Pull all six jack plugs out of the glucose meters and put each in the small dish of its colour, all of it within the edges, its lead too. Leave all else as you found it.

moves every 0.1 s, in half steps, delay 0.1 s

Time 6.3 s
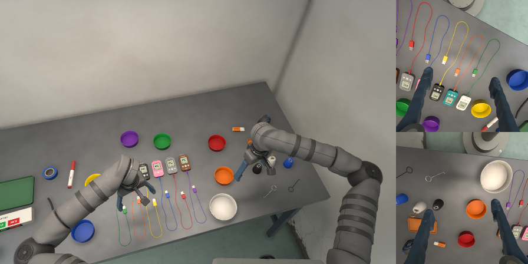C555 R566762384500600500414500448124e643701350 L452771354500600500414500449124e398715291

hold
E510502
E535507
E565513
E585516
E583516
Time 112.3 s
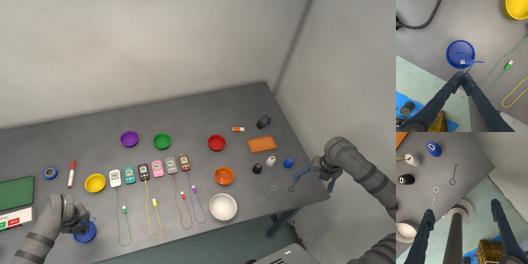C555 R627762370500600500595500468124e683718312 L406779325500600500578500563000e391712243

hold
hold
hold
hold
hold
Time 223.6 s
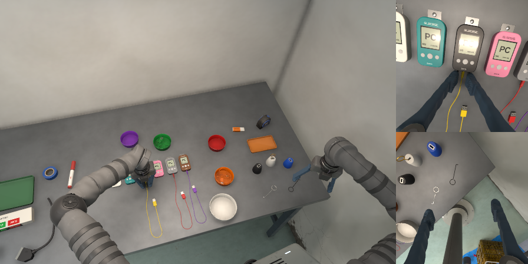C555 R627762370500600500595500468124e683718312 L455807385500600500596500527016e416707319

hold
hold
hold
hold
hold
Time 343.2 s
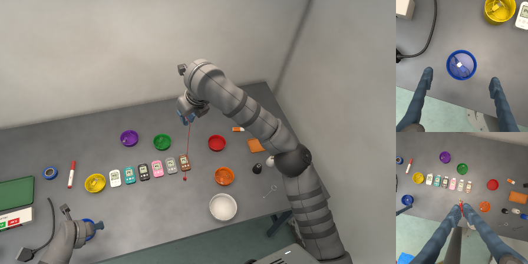C555 R501685391483595525579498561004e575670347 L402786326480594528591507540124e395719227

R568490590520502504500
R574492597520502504500
R579494606521502502500
R580496608523502503500
R578498603523502503500
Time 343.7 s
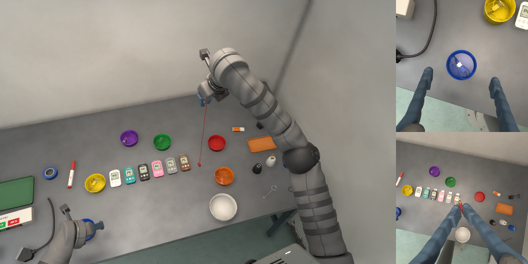C555 R515683410481591537580492559004e583676352 L402786326480594528591507540124e395719227

R574498597523502503500
R565498587521502502500
R559498580518502503500
R551498570516500503500
R546500561514500502500
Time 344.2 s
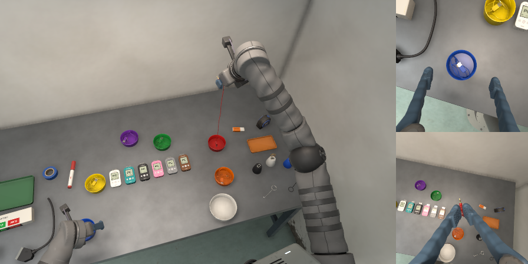C555 R530682430480584550581486557004e591682356 L402786326480594528591507540124e395719227

R538504549
R530510541508502501500
R523520532508502501500
R518526523
R510522513
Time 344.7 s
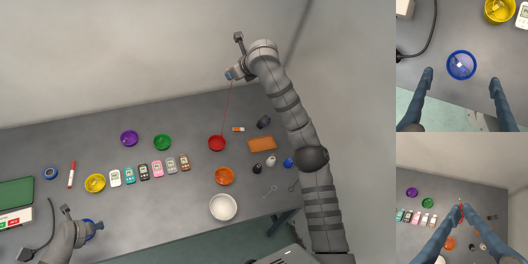C555 R538683441479580557582482555004e595685357 L402786326480594528591507540124e395719227

hold
hold
hold
hold
hold
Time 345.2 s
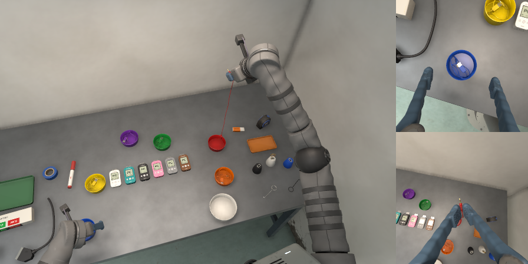C555 R539686443479579558582482555004e597688358 L402786326480594528591507540124e395719227

hold
hold
hold
hold
R504500486
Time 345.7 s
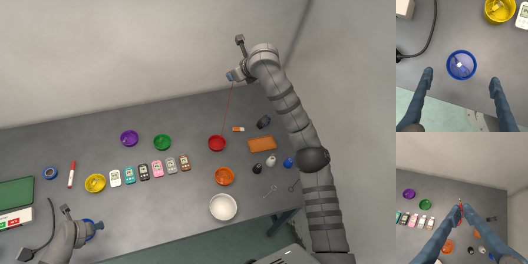C555 R539686443479579558582482555004e597688358 L402786326480594528591507540124e395719227

R506502476
R507512479
R501524492
R499540502
R497550501
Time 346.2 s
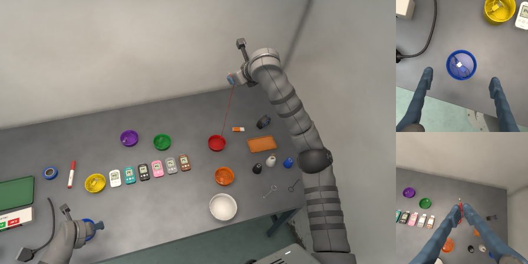C555 R540689440479579558582481555004e601692359 L402786326480594528591507540124e395719227

R496560500504500502500
R484562497507498503500
R450546494511498505500
R413526491513500506500
R368514487513500506500
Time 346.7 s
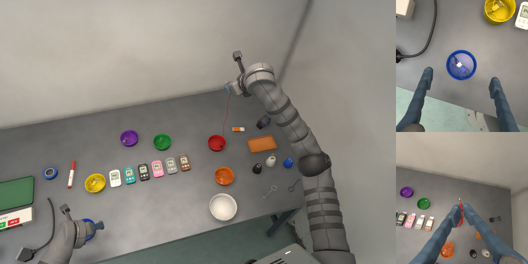C555 R538699440478576561582481554004e604702360 L402786326480594528591507540124e395719227

R342518489513500506500
R338530492513500506500
R351538493515500506500
R393542496515500504500
R434538498515498506500
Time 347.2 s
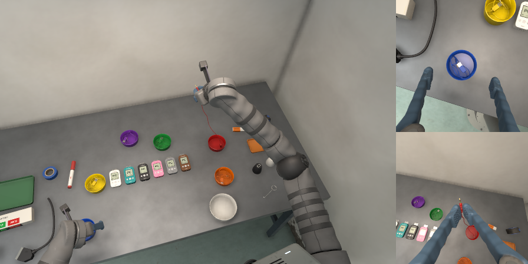C555 R504705437475569568583479552004e582704358 L402786326480594528591507540124e395719227

R471526501511498505500
hold
R497504501
hold
hold
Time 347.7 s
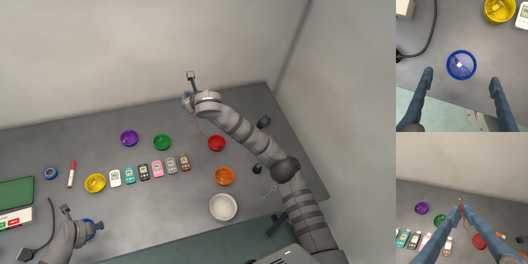C555 R499710437473564572583477551004e582708358 L402786326480594528591507540124e395719227

hold
hold
hold
hold
hold
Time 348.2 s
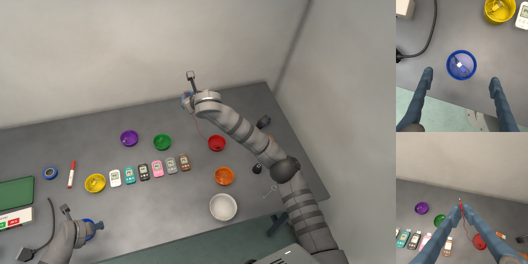C555 R498710437473564572583478551004e582708358 L402786326480594528591507540124e395719227

hold
hold
hold
hold
hold
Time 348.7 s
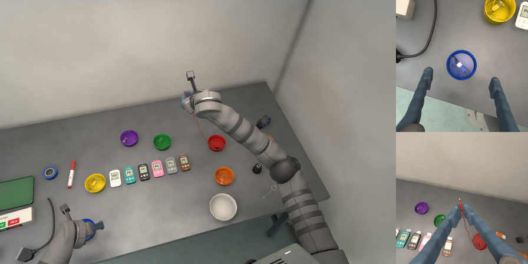C555 R498710437473564572583478551004e582708358 L402786326480594528591507540124e395719227

hold
hold
hold
hold
R513500547507502503500
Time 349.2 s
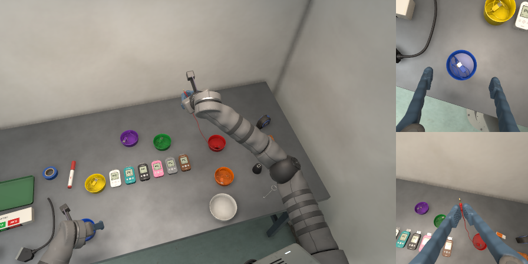C555 R498710437473564572583478551004e582708358 L402786326480594528591507540124e395719227

R528498592515502506500
R552498627521500507500
R572498627523498508500
R596498611525498508500
R615500593523500508500
